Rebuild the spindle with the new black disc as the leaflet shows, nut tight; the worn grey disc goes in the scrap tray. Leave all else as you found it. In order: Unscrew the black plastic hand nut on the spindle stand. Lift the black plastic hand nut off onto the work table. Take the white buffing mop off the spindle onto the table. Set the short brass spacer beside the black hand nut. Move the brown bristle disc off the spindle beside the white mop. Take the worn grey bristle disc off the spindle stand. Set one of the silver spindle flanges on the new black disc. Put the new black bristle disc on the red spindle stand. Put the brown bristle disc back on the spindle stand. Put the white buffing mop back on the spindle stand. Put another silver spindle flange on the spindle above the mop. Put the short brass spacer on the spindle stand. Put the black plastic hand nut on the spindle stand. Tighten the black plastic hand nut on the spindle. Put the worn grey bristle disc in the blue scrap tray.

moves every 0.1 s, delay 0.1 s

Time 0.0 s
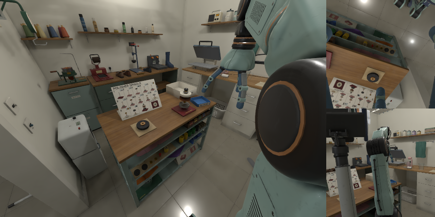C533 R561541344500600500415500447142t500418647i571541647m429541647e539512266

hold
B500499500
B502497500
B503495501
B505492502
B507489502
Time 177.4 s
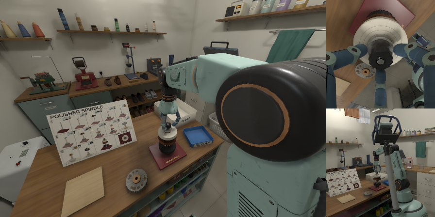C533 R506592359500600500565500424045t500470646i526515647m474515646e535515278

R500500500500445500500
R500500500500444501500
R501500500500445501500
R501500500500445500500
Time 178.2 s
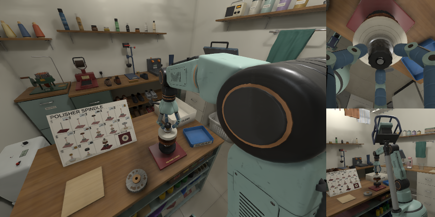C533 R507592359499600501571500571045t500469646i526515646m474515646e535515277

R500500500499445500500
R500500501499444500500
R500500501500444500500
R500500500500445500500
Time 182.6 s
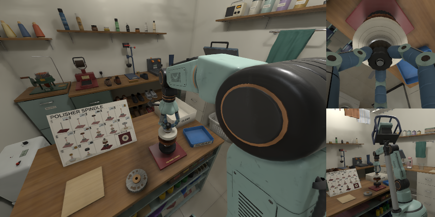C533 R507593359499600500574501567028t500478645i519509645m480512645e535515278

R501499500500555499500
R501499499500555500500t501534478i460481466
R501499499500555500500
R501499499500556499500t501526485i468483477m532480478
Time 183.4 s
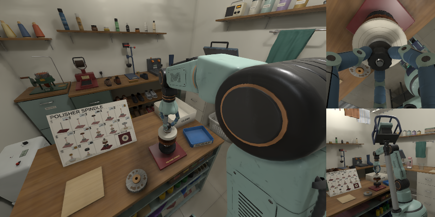C533 R507593359500600500561500421031t500477646i519511646m478511646e535515278

R500500500500502500500
Rt500499500
R500500500500496500500t500499500i504502500
R500500500500478500500t500499500i504502500m500501500
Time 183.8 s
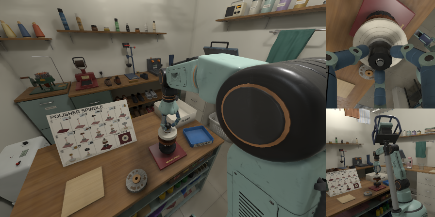C533 R507593359500600501552500415039t500472646i522512646m474513646e535515277

R500500500500459500500t500498501i504502501
R500500500500450500500t500498501m500501500
R500500500500449500500
R500500500500448500500i501501500m500501500
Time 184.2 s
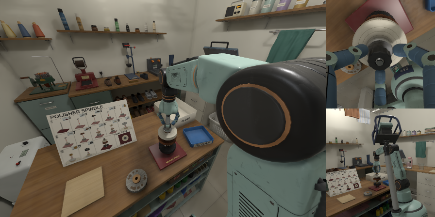C533 R507593359500600501587500451043t500470646i526514646m474514646e535515277

R500500500500448500500
R500500500499448500500
R500500500499449500500
R500500500500449501500
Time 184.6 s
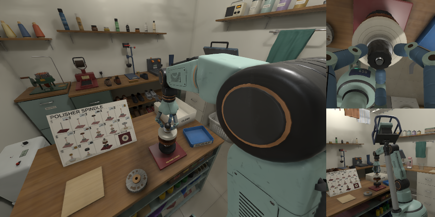C533 R507593359500600500596500527044t500470647i526515646m474515646e535515278

R500500500500449501500
R500500500500449500500
R499500500500448500500
R499500500500448500500
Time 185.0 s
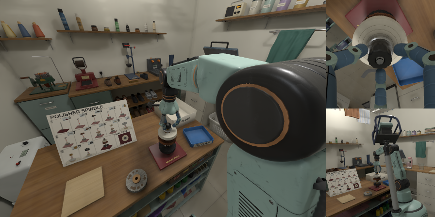C533 R507593359499600500550500587045t500470647i527515646m474515646e535515278

R500500500500448500500
R500500500500448500500
R500500500500448500500
R500500500500448500500
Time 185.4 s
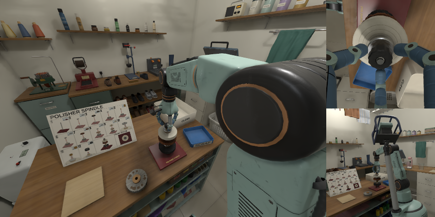C533 R507593359500600500475500597045t500470647i527515646m474515646e535515278

R500500500500448500500
R500500500500449500500
R500500500500449500500
R500500500500449500500
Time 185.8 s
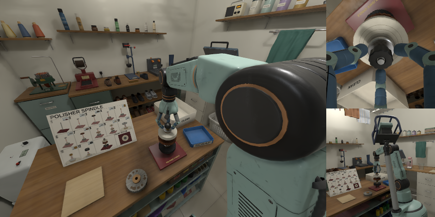C533 R507593359500600500414500551045t500470647i527515646m474515646e535515278

R500500500500448500500
R500500500500448500500
R500500500500449500500
R499500500500449500500
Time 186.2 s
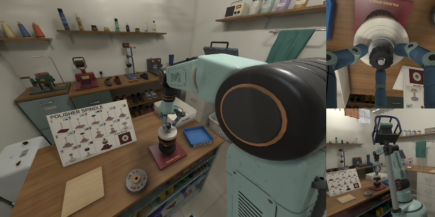C533 R507593359500600500403500476045t500470647i527515646m474515646e535515278

R499500500500448500500t500505500i496498500m504498500
R500500500500448500500
R500500500500453500500t500505500i496498500m504498500
R500500500500470500500t500505500i496497500m504498500
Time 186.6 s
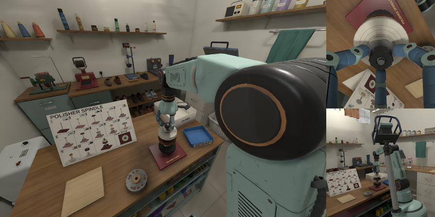C533 R506593359500600500448500415039t500474647i524514647m477514646e535515278

Rt500505500i496497500m504498500
Rt500501500i496497500m504498500
R500500500500500500500t500513494i484490492m516490492
Rt500527485i468482478m531482478
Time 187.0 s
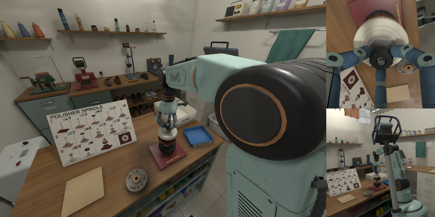C533 R506593359501600500472500404033t500477647i521512647m479512647e535515278

R500500500t500536476i459476463m541476463
R500499500500504500500i460477465m540477465
R500499499500522500500t500534478
R500499499500541500500
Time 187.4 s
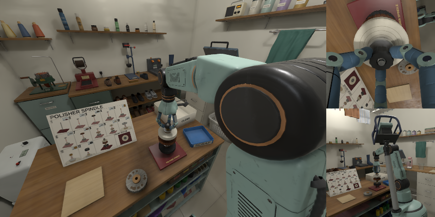C533 R506593359501600500466500406028t500479645i520511646m481511646e535515278

R500499499500549500500
R500499499500551500500
R500499499500551500500
R499499500500552500500
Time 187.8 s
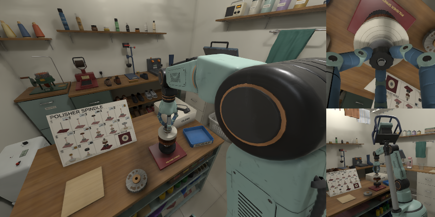C533 R507593359500600500412500453028t500479646i520511646m481511645e535515278

R499499500500552499500
R499499500500551499500
R499499500500552500500
R499499500500552500500
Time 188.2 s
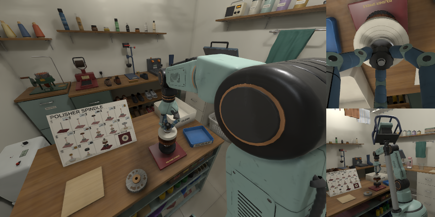C533 R507593359500600499404501528028t500479646i520511646m481511645e535515278

R499499500500552500500
R499499500500552500500
R499499501501552500500
R499499501501551500500
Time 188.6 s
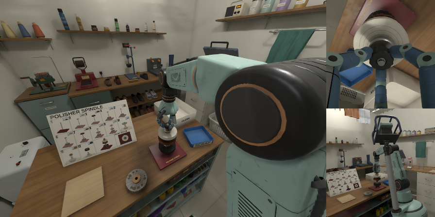C533 R507593359499600499451500587028t500479646i521510646m481512645e535515278

R499499501500552500500i458480465m538477466
R499499501500552500500
R499499501500552500500
R499499501500551500500
